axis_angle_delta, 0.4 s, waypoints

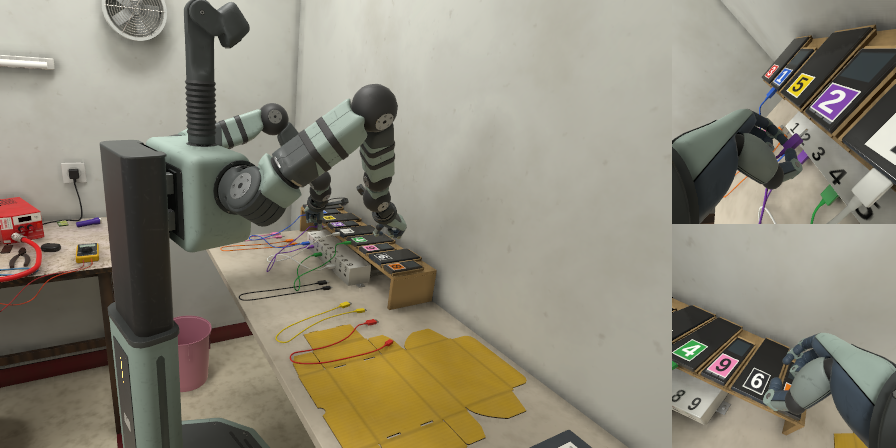R 521 -195 200, 17 47 -87, 94 -34 0, 14, tips 14 21 91, 14 58 92, 5 36 63, -8 34 55. L 546 143 107, 13 -1 -99, -34 -94 -3, 3, tips 16 -27 90, 15 -48 92, 6 -38 53, -8 -36 47. Base. Camera -404 -967 647, 64 69 -33, 75 -66 8

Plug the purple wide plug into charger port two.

right position: 0.0 0.0 0.0; gripper: 1.3; thumb: 0.0 0.0 0.0; index: 0.0 0.0 0.0; middle: 0.0 0.0 0.0; ring: 0.0 0.0 -0.1
left position: 0.9 -0.5 -0.1; rotation: -0.23 -0.96 -0.19 3.9; gripper: 0.0; thumb: 0.1 -0.5 -0.2; index: 0.0 0.4 -0.2; middle: 0.0 0.0 0.0; ring: 0.0 0.0 0.0
base: 0.0 0.0 0.0
